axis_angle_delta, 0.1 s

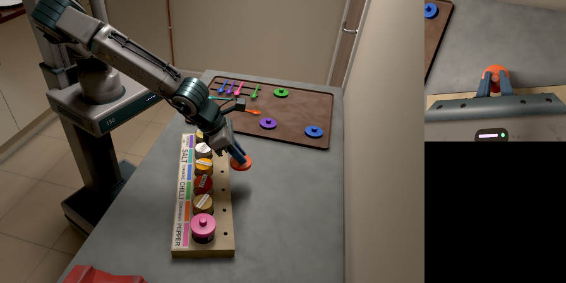R 703 -39 108, 44 35 -83, 61 -79 0, 16. Base. Camera 1032 -592 679, -47 61 -63, 80 60 -1

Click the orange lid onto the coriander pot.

position: -0.3 -6.9 0.2; gripper: 0.0
base: 0.0 0.0 0.0
